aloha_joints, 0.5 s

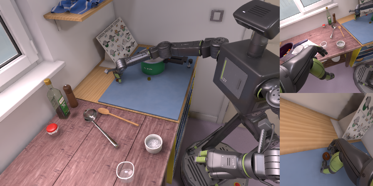R joints 76 41 -88 39 51 -71 86, 608 -546 8, 0 0 -100, 21 -98 0, 26, tips 16 19 106, 17 75 107, 6 44 75, -10 40 67, -21 39 60. L joints 53 78 -21 101 112 -89 1, 399 352 284, -17 -29 -94, -86 50 0, 75, tips 15 -2 124, 24 -91 125, 6 -92 125, -10 -40 66, -21 -39 59. Torso joints 451. Base. Camera 670 592 877, -14 -73 -67, -96 25 -7
[0.932, 1.364, -0.360, 1.759, 1.951, -1.553, 0.019, 0.78, 0.015, -0.002, 0.124, 0.024, -0.091, 0.125, 0.006, -0.092, 0.125, -0.010, -0.040, 0.066, -0.021, -0.039, 0.059, 1.326, 0.722, -1.531, 0.678, 0.887, -1.241, 1.507, 0.27, 0.016, 0.019, 0.106, 0.017, 0.075, 0.107, 0.006, 0.044, 0.075, -0.010, 0.040, 0.067, -0.021, 0.039, 0.060, 0.451, 0.000, 0.000, 0.000]

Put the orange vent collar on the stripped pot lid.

[0.934, 1.362, -0.361, 1.758, 1.949, -1.554, 0.020, 0.77, 0.015, -0.002, 0.124, 0.024, -0.091, 0.126, 0.006, -0.091, 0.125, -0.010, -0.040, 0.066, -0.021, -0.039, 0.059, 1.319, 0.714, -1.529, 0.665, 0.887, -1.233, 1.506, 0.20, 0.016, 0.024, 0.106, 0.017, 0.071, 0.108, 0.006, 0.044, 0.075, -0.010, 0.040, 0.067, -0.021, 0.039, 0.060, 0.451, 0.000, 0.000, 0.000]
